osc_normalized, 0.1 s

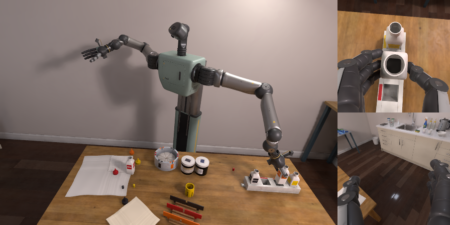R 436 -557 609, 92 -22 -34, -22 -97 3, 126, tips 0 -75 145, 23 74 147, 0 74 147, -23 74 147. L 69 825 141, -37 44 -82, 79 61 -3, 40, tips 0 30 144, 23 -28 147, 0 -28 147, -23 -27 147. Base. Camera 1212 829 1007, -69 -54 -49, -64 77 5

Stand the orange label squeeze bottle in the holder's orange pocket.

[0.000, 0.000, 0.000, 0.000, 0.000, 0.000, -1.00, 0.000, 0.000, 0.000, 0.000, 0.000, 0.000, 0.000, 0.000, 0.000, 0.000, 0.000, 0.000, 0.001, -0.004, 0.000, 0.000, 0.000, 0.000, 0.61, 0.000, 0.000, 0.000, 0.000, 0.000, 0.000, 0.000, 0.000, 0.000, 0.000, 0.000, 0.000, 0.000, 0.000, 0.000]
